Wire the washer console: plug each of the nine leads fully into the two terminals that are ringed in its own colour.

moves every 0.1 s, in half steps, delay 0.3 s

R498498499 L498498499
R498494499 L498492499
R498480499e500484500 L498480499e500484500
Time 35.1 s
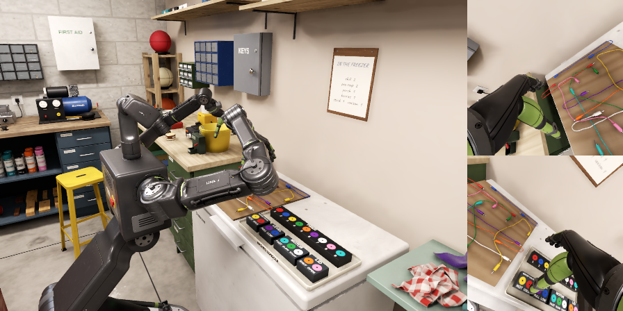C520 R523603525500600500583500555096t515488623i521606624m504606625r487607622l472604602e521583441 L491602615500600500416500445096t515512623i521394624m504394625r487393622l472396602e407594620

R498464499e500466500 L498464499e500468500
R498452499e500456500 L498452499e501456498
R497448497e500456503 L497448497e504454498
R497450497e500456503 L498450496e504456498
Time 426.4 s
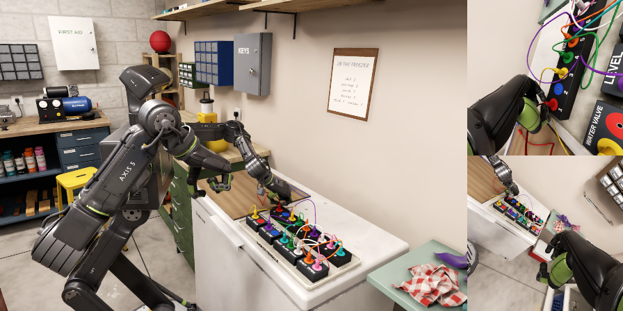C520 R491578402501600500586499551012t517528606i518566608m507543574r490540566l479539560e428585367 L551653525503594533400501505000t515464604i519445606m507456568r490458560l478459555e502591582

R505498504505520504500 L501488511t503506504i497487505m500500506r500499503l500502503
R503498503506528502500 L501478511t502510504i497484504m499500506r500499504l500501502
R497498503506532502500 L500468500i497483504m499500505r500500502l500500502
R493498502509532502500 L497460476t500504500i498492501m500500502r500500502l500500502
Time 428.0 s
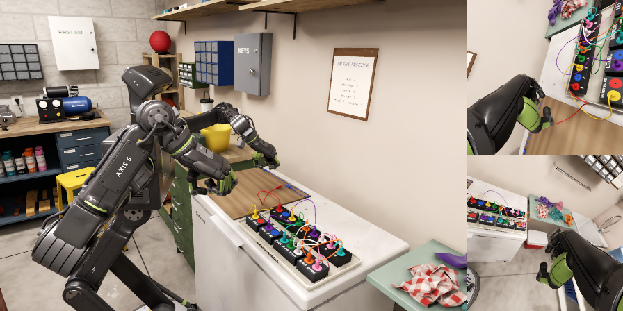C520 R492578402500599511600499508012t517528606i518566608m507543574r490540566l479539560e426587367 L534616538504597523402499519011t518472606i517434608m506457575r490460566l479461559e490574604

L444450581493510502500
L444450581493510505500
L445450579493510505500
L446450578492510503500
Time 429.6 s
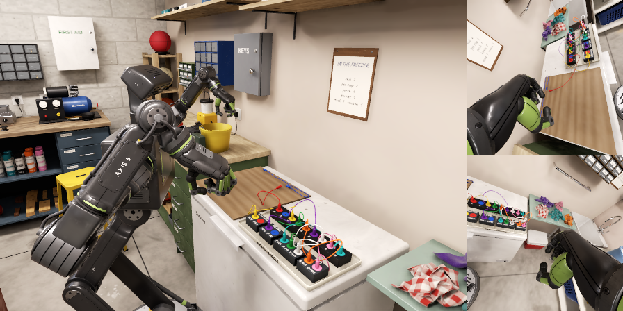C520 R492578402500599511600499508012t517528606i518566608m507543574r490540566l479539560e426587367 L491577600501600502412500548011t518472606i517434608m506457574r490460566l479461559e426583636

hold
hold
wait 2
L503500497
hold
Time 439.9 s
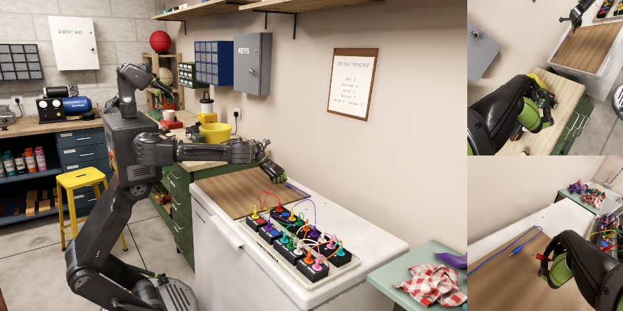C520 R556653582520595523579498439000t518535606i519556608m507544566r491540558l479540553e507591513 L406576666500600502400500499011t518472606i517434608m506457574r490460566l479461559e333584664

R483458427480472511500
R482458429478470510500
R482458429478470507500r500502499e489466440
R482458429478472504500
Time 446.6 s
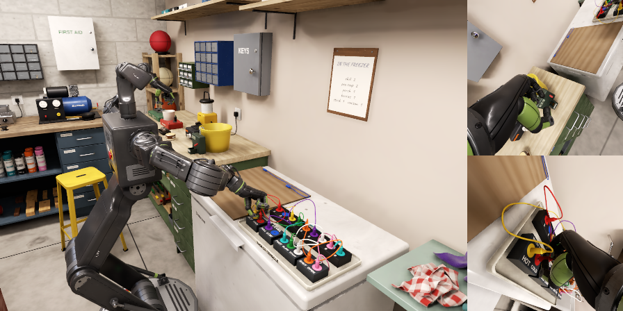C520 R530654503531582451586498551001t516535606i518557609m507545563r490543556l478541551e484586443 L406576666500600502400500499011t518472606i517434608m506457574r490460566l479461559e332583663

R498502499t503512494i503487492
R501498498502500504500t503507497i502494495m500499504r500499502l501499503
R503490497511498509500t502500500i500502498m500499509r500498507l501498507
R502482494521496515500t502497501i500505499m500500508r500498505l500499505
R502474491525496517500i499505499m499500508r500499507l500499503
R504472490525498517500t500497500m499501507l500500502
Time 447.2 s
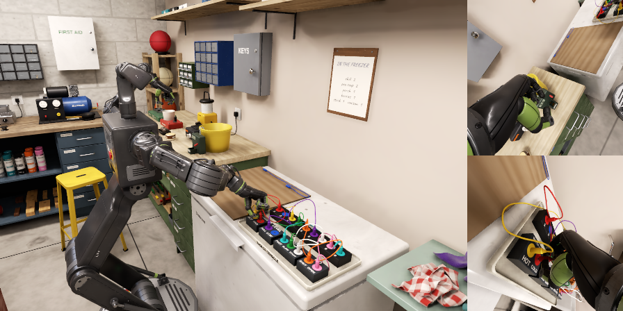C520 R530654503530582452586499551000t516535606i518557609m507544563r490542556l479541552e483586443 L406576666500600502400500499011t518472606i517434608m506457574r490460566l479461559e332583663

R504482493516498512500r500499503
Rm500500501r500500502l500500502
R500498500i500499500m500500499r500500501
Rm500500498
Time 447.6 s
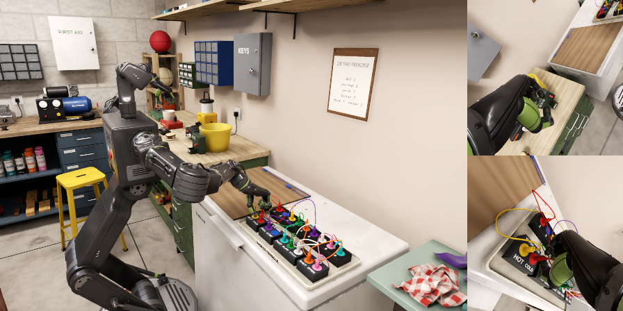C520 R530650503520592467585500553005t518532607i518562607m506543574r490540565l479539557e473587435 L406576666500600502400500499011t518472606i517434608m506457574r490460566l479461559e332583663

Rm500500499
hold
Rt500505500i501495500
R501498498
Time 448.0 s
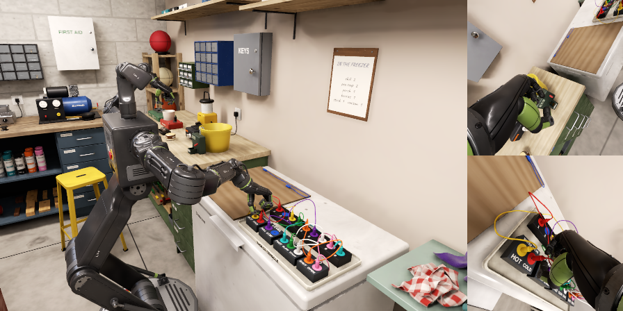C520 R531649502519593470585500553006t518532606i518562607m506544574r490540566l478539559e472587434 L406576666500600502400500499011t518472606i517434608m506457574r490460566l479461559e332583663

Ri500495500
R502498501i500495500
Rt500501500i500495500
R500500500t500501500i501495500
R498504499t500498500i500498500
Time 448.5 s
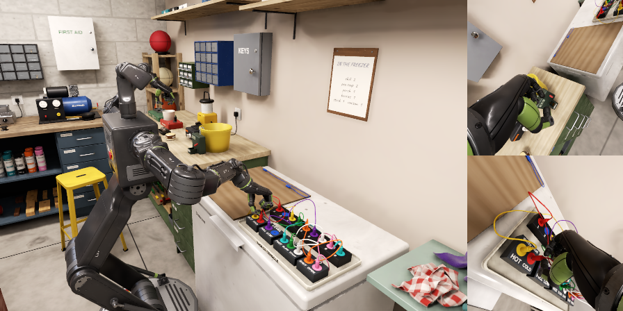C520 R531649502519593470585500553000t518536606i519557608m506544574r490540566l478539559e472587434 L406576666500600502400500499011t518472606i517434608m506457574r490460566l479461559e332583663

R498512499t500503498i501496498m500500499r500500499
R498520499t501509495i502491494m500500497r500500497l501500498
R501524498i502491495
R500530497m500500497r500500497l501500497
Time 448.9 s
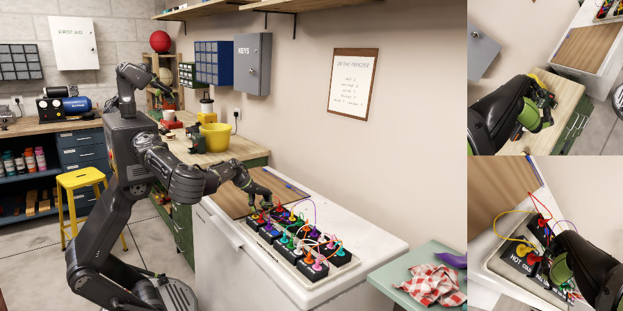C520 R531649502519593470585500553000t518537606i519553608m506544574r490540566l478539559e472587434 L406576666500600502400500499011t518472606i517434608m506457574r490460566l479461559e332583663

R500534494t503511496i502490495m500500497r500500497
R499536492t503512495m500500497r500500497l500500498
R504530490
R504534490499502504500t503513495i502488494m500500497r500501498l500501498
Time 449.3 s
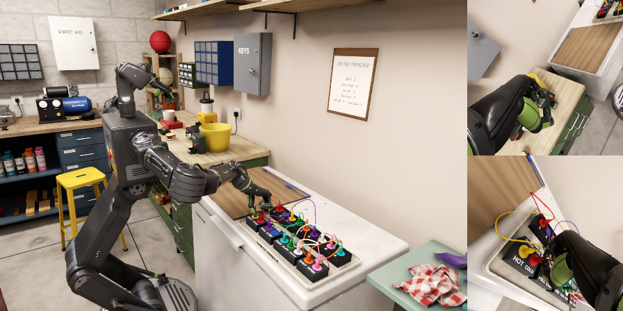C520 R531651503520593470584499554000t515535605i519554607m506544571r490540563l479539557e473587435 L405576666500600502400500499011t518472606i517434608m506457574r490460566l479461559e332583663

R502536491499502507500
R501538490t503514495i502487494m500500497r500501498l500501498
R501538490499500507500
Rt506514495m500501498r499501498l500501498
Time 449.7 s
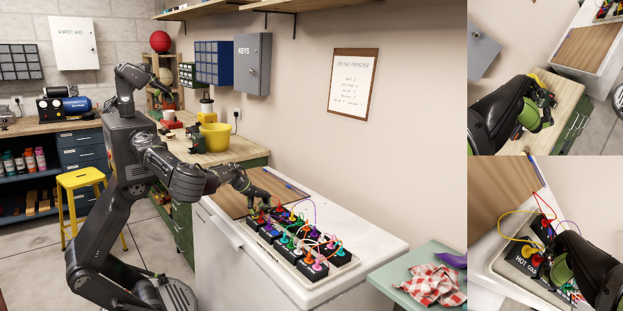C520 R530652504520593470585499553000t515535605i519554607m506544568r491540560l479540555e474587435 L405576666500600502400500499011t518472606i517434608m506457574r490460566l479461559e332583664

Ri501492497
Rt506514495m500501499r499501498
R508526488t506514496r500501499
R506506490t506507499i500499501m500500502r500500502l500500501
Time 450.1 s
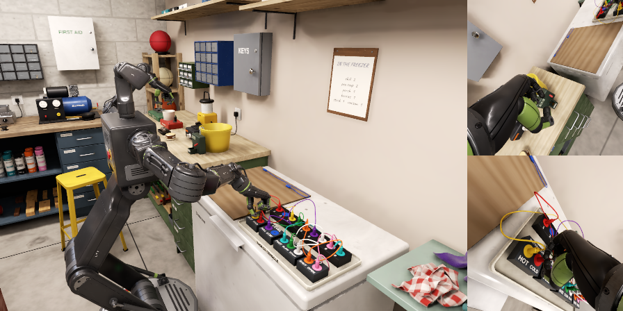C520 R530653504519594471584500554000t513537603i520548603m506544564r490541558l478541552e474587435 L405576666500600502400500499011t518472606i517434608m506457574r490460566l479461559e333583664

R506490490t505497503i498511504m500499504r500499504l500499503
R508480491t504491503i497517504m500500508r500498507l501498507
R503470497t502490502i497518503m500500506r500499506
R490464515i498511502m500500503r500500504
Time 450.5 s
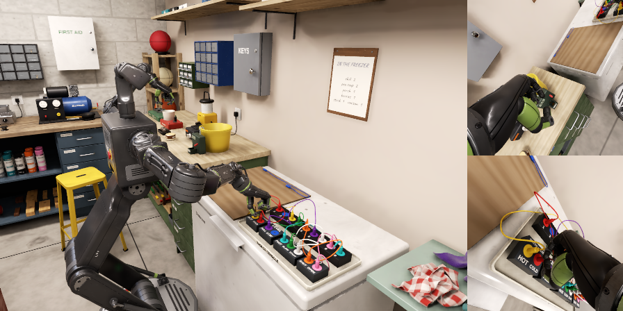C520 R529653504517594471584502554000t514538604i520549604m506545565r490542558l478541552e474587435 L405576666500600502400500498011t518472606i517434608m506457574r490460566l479461559e333583664

R482454530502502501500t500498500i499503500m500500502r500500502l500500502
R481434537509508505500i500499500m500499503
R484420534516514509500r500500501
R489428522518516510500
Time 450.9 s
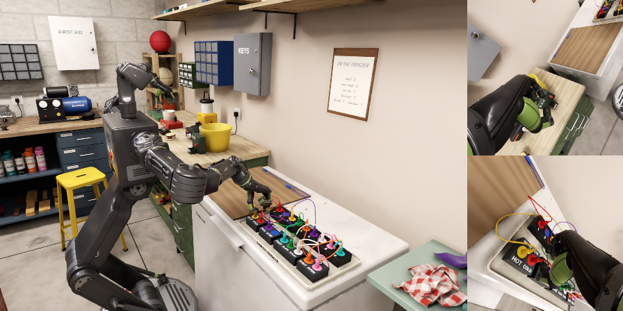C520 R529646505517594470585502553013t517528606i517567608m506544572r490541565l479539559e473587435 L406576666500600502400500499011t518472606i517434608m506457574r490460566l479461559e332583663

R495446512518516510500
R499464504515512507500
R500478500510508504500
hold
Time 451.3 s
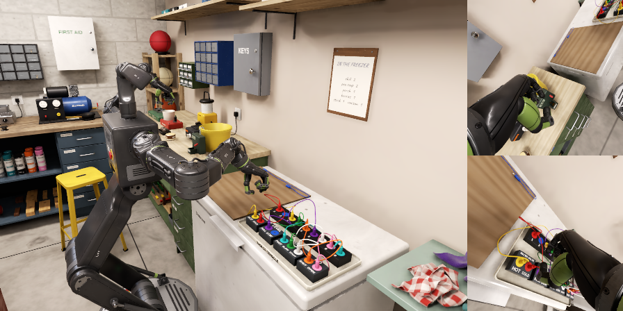C520 R526631511508598480590502545011t517528606i517566608m506543574r490540566l479539560e475585437 L406576666500600502400500499011t518472606i517434608m506457574r490460566l479461559e332583663

hold
R500498500
hold
B500500502
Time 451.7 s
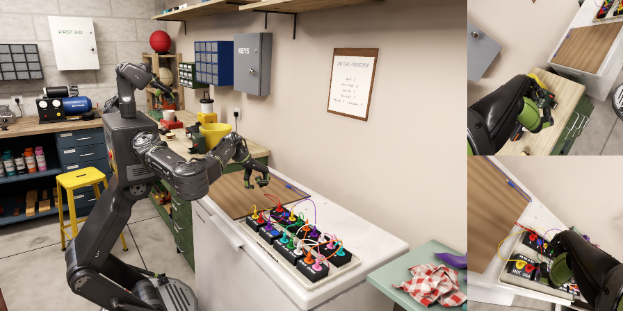C520 R525628512505599486592501540011t517528606i517566608m506543574r490540566l479539560e475584436 L406576666500600502400500499011t518472606i517434608m506457574r490460566l479461559e332583663

R498500499 B501503510
B502508523
B503513537
B504517550
B505521560
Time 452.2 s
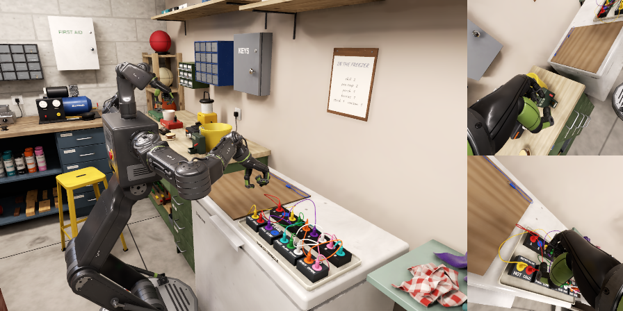C520 R526628515505599486591501542011t517528606i517566608m506543574r490540566l479539560e476584438 L403576666500600502400500497011t518472606i517434608m506457574r490460566l479461559e331583663

B506524567
B506525571
B506525573
B505524571
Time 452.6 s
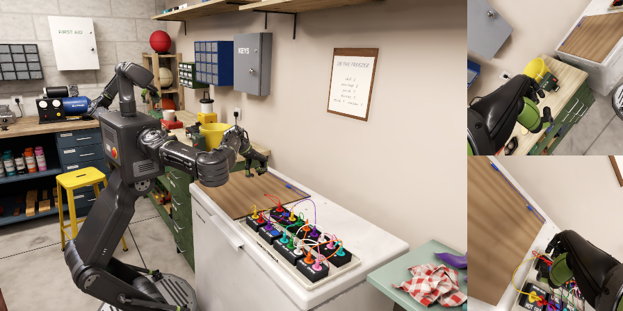C520 R526628545508599487583501556011t517528606i517566608m506543574r490540566l479539560e488584457 L381576675499600502402500481011t518472606i517434608m506457574r490460566l479461559e312583660

B505522565
B504519556
B504516546
B503511534
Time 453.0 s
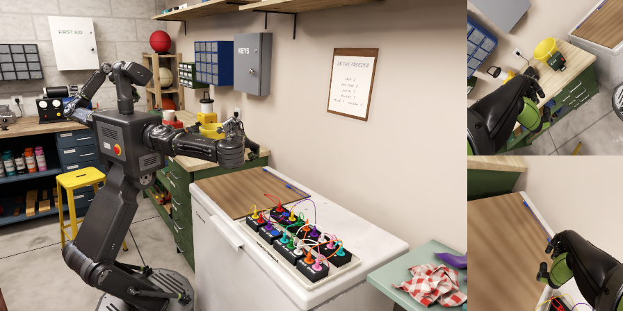C520 R518628584510599488569501573011t517528606i517566608m506543574r490540566l479539560e500584491 L348576680499600501408500460011t518472606i517434608m506457574r490460566l479461559e285583650

B502506520
hold
hold
hold
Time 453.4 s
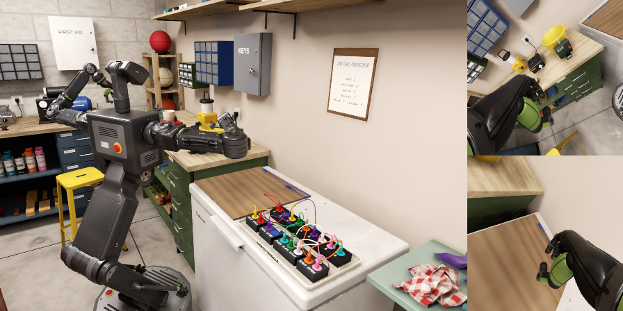C520 R510627606512599490559501581011t517528606i517566608m506543574r490540566l479539560e505584514 L329576679499600501414500448011t518472606i517434608m506457574r490460566l479461559e268583640

hold
hold
R512508513505504504500
R530520526509510511500
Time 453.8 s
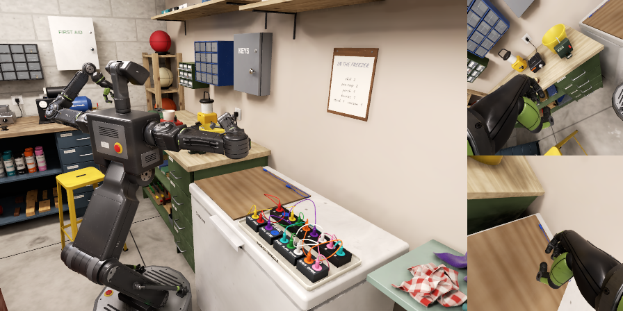C520 R510628606512599490559501581011t517528606i517566608m506543574r490540566l479539560e505585516 L329576679499600502414500448011t518472606i517434608m506457574r490460566l479461559e267583640

R545532539514514517500
R556540548517518520500
R561544552520520520500
R561544555521520518500
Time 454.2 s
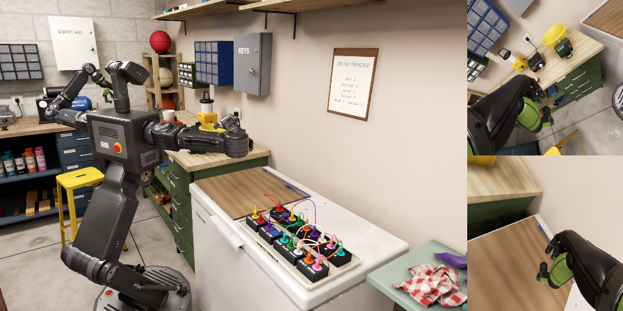C520 R514631610506600494562501578011t517528606i517566608m506543574r490540566l479539560e505584517 L329576679499600501415500448011t518472606i517434608m506457574r490460566l479461559e267583639

R559542554521520518500
R558542553524520518500
R559544551525518517500
R559546551524518515500e512508547
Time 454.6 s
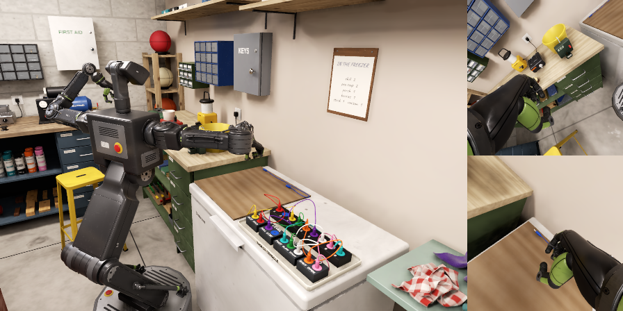C520 R526640623491599508573501568011t517528606i517566608m506543574r490541566l479539560e508584524 L329576679499600501415500448011t518472606i517434608m506457574r490460566l479461559e267583639

R558550553522518514500e511508560
R556552551519516511500
R547548543513510506500
R535542533
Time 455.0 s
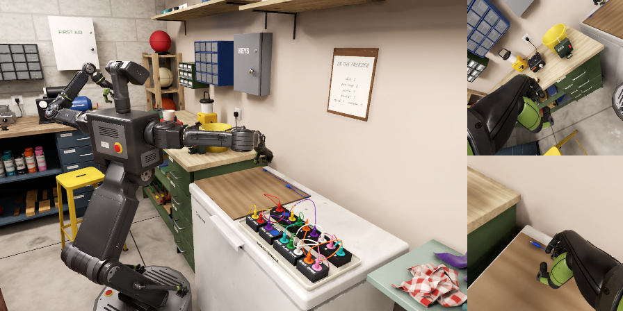C520 R539650635480594527581501558011t517528606i517566608m506543574r490541566l479539560e510586534 L329576679499600502415500448011t518472606i517434608m506457574r490460566l479461559e267583639

R521528521503502500500
R514514512
R506504505
hold
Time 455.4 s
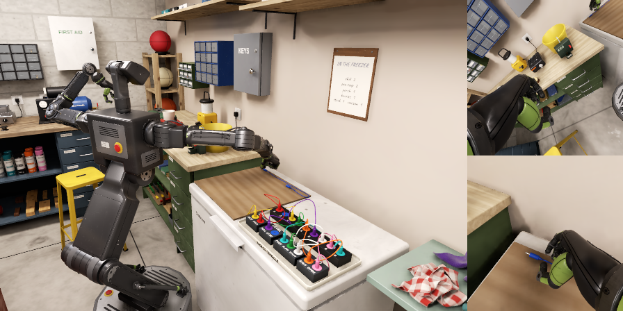C520 R548661645477591535585501553011t517528606i517566608m506543574r490541566l479539560e512589547 L329576679499600501415500448011t518472606i517434608m506457574r490460566l479461559e267583639

hold
hold
hold
R500498497
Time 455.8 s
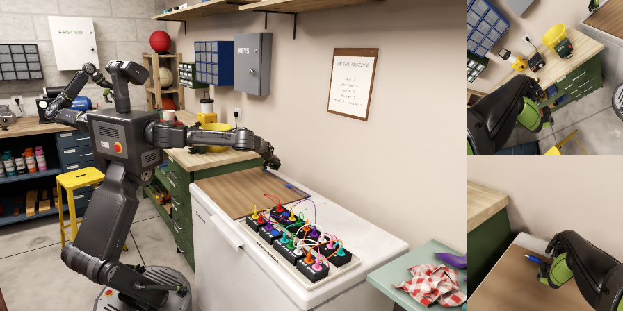C520 R549662646478591536585500553011t517528606i517566608m506543574r490541566l479539560e512591550 L329576679499600501415500448011t518472606i517434608m506457574r490460566l479461559e267583639

R498498496
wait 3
R496502505
R491506511500502500500
R487512515
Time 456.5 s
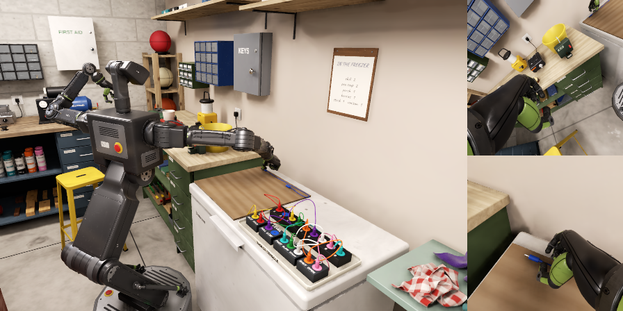C520 R549662646478591536585500553011t517528606i517566608m506543574r490541566l479539560e512591549 L329576679499600501415500448011t518472606i517434608m506457574r490460566l479461559e267583639

R487514515
R492516509
R495516503
R497512500
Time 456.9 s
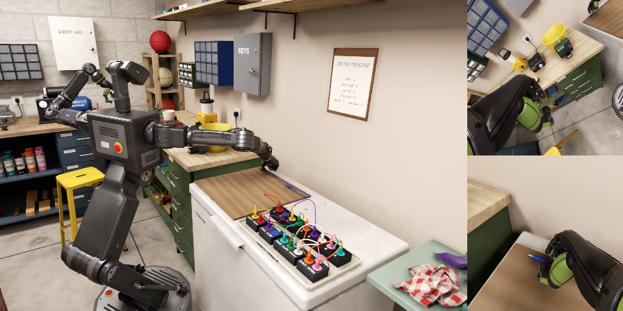C520 R547664648478591536585500552011t517528606i517566608m506543574r490541566l479539560e512591551 L329576679499600501415500448011t518472606i517434608m506457574r490460566l479461559e267583639

R498506499
R500502497
R500502497
hold
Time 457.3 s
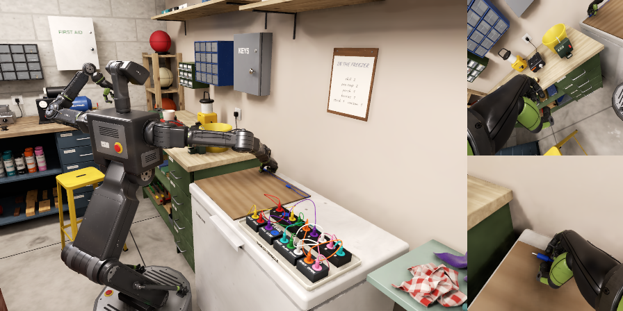C520 R546668650478591536585500552011t517528606i517566608m506543574r490541566l479539560e511593554 L329576679499600501414500448011t518472606i517434608m506457574r490460566l479461559e267583639

hold
R500498497t500504500i500495500
R503496497
R503496497i501495500
Rt500502500i501495500
Rt500502500i501495500
Rt500498500i500495500
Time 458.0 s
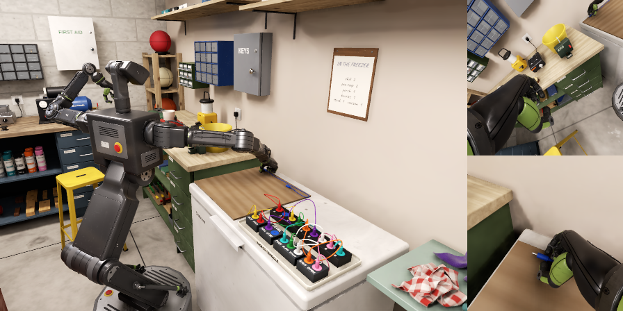C520 R546668649478591536585500552007t517531606i518562608m506543574r490541566l479539560e511593554 L329576679499600501415500448011t518472606i517434608m506457574r490460566l479461559e267583639

Rt500497500i500497500
Rt500502499i500498499m500500499
Rt501506498i501496497m500500497r500500497l500500497
Rt501509497i501493496l501500497
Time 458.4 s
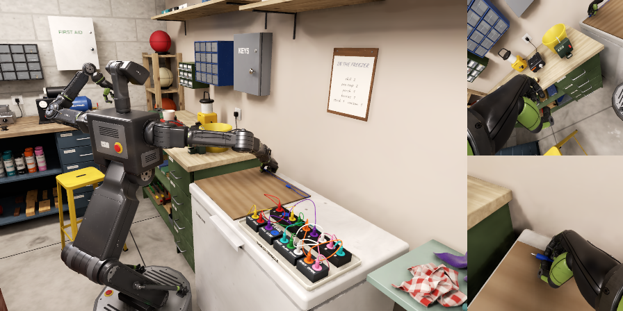C520 R546668649478591536585500552003t517533606i519557608m506543574r490541566l479539560e511593554 L329576679499600501414500448011t518472606i517434608m506457574r490460566l479461559e267583639

Rm500500497r500500497
R498492499t500507497m500500497r500500497l501501498
R498474499t501508497i502493496m500500497l500500498
R500452500498500499500m500500497r500500497l500500498
